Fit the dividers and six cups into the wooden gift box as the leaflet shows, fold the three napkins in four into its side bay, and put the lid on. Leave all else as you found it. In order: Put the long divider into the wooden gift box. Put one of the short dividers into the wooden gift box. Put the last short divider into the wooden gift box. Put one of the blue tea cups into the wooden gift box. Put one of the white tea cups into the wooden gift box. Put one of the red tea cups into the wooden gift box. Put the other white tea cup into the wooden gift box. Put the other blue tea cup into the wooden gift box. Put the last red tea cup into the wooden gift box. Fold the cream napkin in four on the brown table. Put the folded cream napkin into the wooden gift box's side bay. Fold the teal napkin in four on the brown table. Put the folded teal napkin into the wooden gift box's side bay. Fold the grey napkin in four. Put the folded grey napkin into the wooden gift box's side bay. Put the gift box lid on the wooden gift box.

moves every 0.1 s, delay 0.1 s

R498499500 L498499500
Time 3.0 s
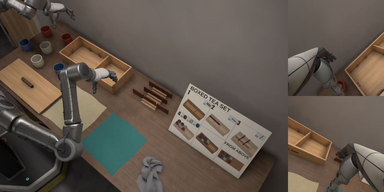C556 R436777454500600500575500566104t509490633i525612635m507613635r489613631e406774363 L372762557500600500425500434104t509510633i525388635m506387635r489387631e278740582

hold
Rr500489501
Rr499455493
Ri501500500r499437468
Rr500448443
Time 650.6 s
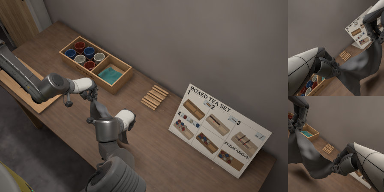C556 R468753379498600508556495583000t517545635i524555636m506553636r489551632e475649286 L431749412507600505425509435000t518455635i527444636m506446635r489448631e334658422

R497498497499502496500t502516494e498499505 L495507496500496502500t502484494
R496498497499502496500t502516494 L495507496500496501500t502484494
R496498497499501497500t502516494e500501505 L496506497500497501500t502484494
Rt502516494e503503503 L497503498500498501500t502484494
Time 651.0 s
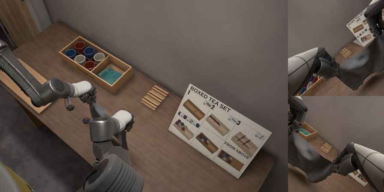C556 R467752378503600506558493581000t518545635i524555636m506553636r489551632e475649287 L429752411505600506428508431000t518455635i527444636m506446635r489448631e337659422

Rt502516494 Lt502484494
Rt502516494 Lt502484494
Rt502516494 Lt502484494
Rt502516494 Lt502484494
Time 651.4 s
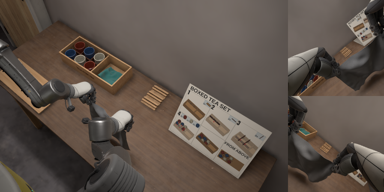C556 R467752378503600506558493581000t518545635i524555636m506553636r489551632e475649287 L429753411505600505429507430000t518455635i527444636m506446635r489448631e338658422

Rt502516494 Lt502484494
Rt502516494 Lt502484494
Rt502516494 L499498499t502484494
Rt502516494 Lt502484494
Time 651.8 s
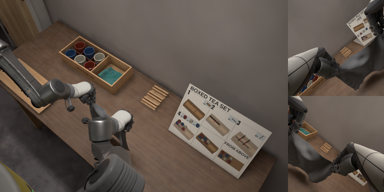C556 R467752378503600506558493581000t518545635i524555636m506553636r489551632e475649287 L429753411505600505429507430000t518455635i527444636m506446635r489448631e337658422

Rt502516494 Lt502484494
Rt502516494 Lt502484494
Rt502516494 Lt502484494
Rt502516494 Lt502484494
Rt502516494 Lt502484494
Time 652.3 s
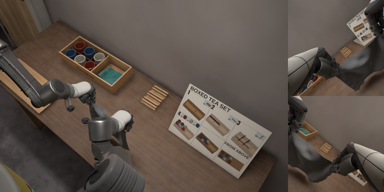C556 R467752378503600506558493581000t518545635i524555636m506553636r489551632e475649287 L429752411505600505429507430000t518455635i527444636m506446635r489448631e337658422

Rt502516494 Lt502484494
Rt502516494 Lt502484494
Rt502516494 Lt502484494
Rt502516494 Lt502484494
Rt502516494 Lt502484494
Rt502516494 Lt502484494
Rt502516494 Lt502484494
Rt502516494 Lt502484494
Rt502516494 L499500499t502484494
R499502499500501499500t502516494 L499503499t502484494
R499506498t502516494e508509505 L498506499t502484494
R500511497499501499500t502516494e515517505 L497510499500499499500t502484494
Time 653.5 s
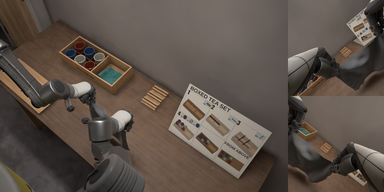C556 R467754378504600506558493581000t518545635i524555636m506553636r489551632e476650288 L429754411505600506429507430000t518455635i527444636m506446635r489448631e338659422

R501515496499501499500t502516494e518521506 L497514499500498499500t502484494
R501517497499502499500t502516494e518522508 L497517501500498500500t502484494
R503517498499502498500t502516494e518523509 L498517503500498500500t502484494
R505515502499501499500t502516494e517524509 L501515505t502484494
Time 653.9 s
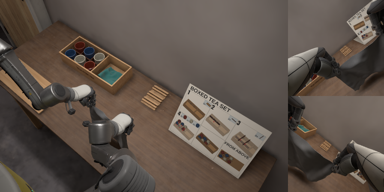C556 R468761377507600504560493580000t518545635i524555636m506553636r489551632e484659291 L428761411505600506431508428000t518455635i527444636m506446635r489448631e341664425

R506513507t502516494e517524508 L504513508499499501500t502484494
R508512510t502516494e515524508 L507511511t502484494
R510510512500500500500t502516494e514524507 L510511512t502484494
R510510512499500501500t502516494e513523507 L511510512499500500500t502484494
